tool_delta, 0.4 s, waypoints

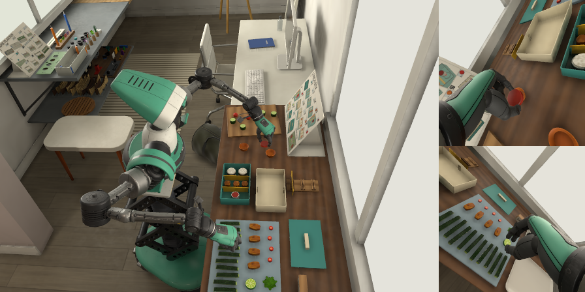R -49 1158 694, -1 100 0, 100 1 8, 13, tips 15 33 125, 24 61 125, 6 61 125, -10 40 66, -21 39 59. L 147 1269 1340, 1 100 1, -72 0 69, 24, tips 14 -18 124, 15 -71 125, 7 -44 63, -10 -41 56, -21 -40 51. Base. Camera 2214, -5 69 72, 100 7 0

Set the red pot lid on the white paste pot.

R500500500500500500501t500500500i500500500m500500500r500500500l500500499 L598475495500500503486t501490498i501510498m500499500r500499499l501500500 B500500500
